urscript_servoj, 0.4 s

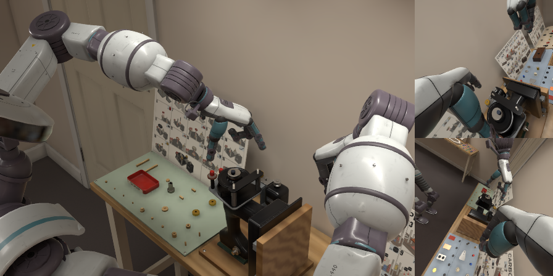R joints 126 66 -77 90 117 -94 -53, 675 -411 1179, -2 -16 -99, 11 98 -17, 0, tips 21 49 152, 25 66 155, 9 55 85. L joints 140 31 -99 114 73 -61 61, 683 -84 1137, 5 -3 -100, -86 50 -6, 85, tips 22 13 152, 22 -130 153, 8 -54 93. Torso joints 425. Base. Camera -111 -908 1948, 53 63 -56, 75 -67 -4
servoj([2.2016, 1.1520, -1.3475, 1.5762, 2.0362, -1.6466, -0.9265]) # right
rq_move(255) # right
set_thumb([0.021, 0.049, 0.152]) # right
set_index([0.025, 0.066, 0.155]) # right
set_middle([0.009, 0.055, 0.085]) # right
servoj([2.4423, 0.5426, -1.7251, 1.9850, 1.2773, -1.0720, 1.0653]) # left
rq_move(72) # left
set_thumb([0.022, 0.013, 0.152]) # left
set_index([0.022, -0.130, 0.153]) # left
set_middle([0.008, -0.054, 0.093]) # left
set_torso([0.425])
set_base([0.000, 0.000, 0.0000])

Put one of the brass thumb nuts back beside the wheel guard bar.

set_thumb([0.021, 0.051, 0.152]) # right
set_index([0.025, 0.063, 0.154]) # right
set_middle([0.009, 0.054, 0.086]) # right
servoj([2.4441, 0.5427, -1.7230, 1.9839, 1.2810, -1.0737, 1.0630]) # left
rq_move(106) # left
set_thumb([0.022, 0.002, 0.154]) # left
set_index([0.022, -0.117, 0.155]) # left
set_base([0.000, 0.000, 0.0002])
